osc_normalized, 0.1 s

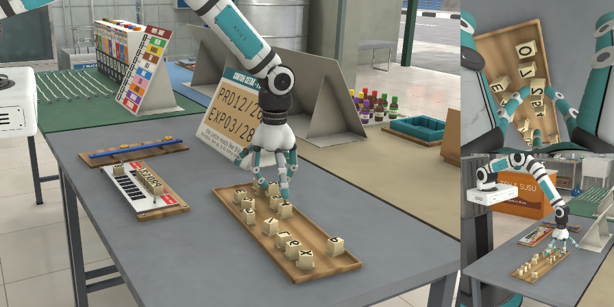R 685 -30 56, 0 0 -100, 42 -91 0, 155, tips 0 -119 127, 112 -36 129, 13 16 148, -69 95 130, -19 -7 148. Base. Camera 197 -1053 530, 33 88 -34, 94 -34 0

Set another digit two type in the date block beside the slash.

[-0.033, 0.028, 0.065, 0.000, 0.000, 0.007, -0.94, 0.000, 0.000, 0.000, 0.000, 0.000, 0.000, 0.000, 0.000, 0.000, 0.000, 0.000, 0.000, 0.000, 0.000, 0.000, 0.000, 0.000, 0.000]
